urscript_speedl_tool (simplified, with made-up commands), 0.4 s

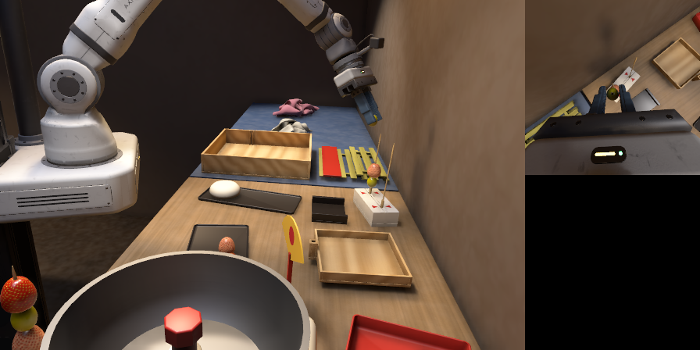R 266 189 915, 44 83 -35, -63 0 -78, 23. Camera 411, 1 35 94, 100 -3 0

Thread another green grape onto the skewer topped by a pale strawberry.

speedl(in_tool([0.016, -0.001, 0.067, -0.03, -0.02, -0.02]), a=5)
rq_move(205)
